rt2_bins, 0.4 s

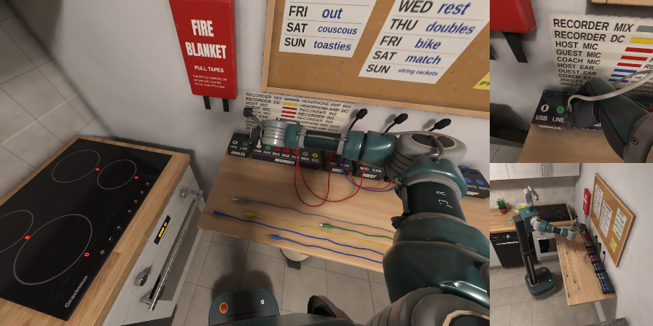R 657 -102 1024, 28 47 -84, 85 -53 -1, 4, tips 15 33 124, 16 60 125, 6 44 64, -10 43 57, -22 42 52. Base. Head -7 52. Camera 129 -13 1537, 61 -7 -79, -12 -99 0

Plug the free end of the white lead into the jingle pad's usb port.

0 134 129 126 145 127 127 255 127 124 129 127 132 129 128 129 128 128 128 128 128 128 128 128 128 128 128 128
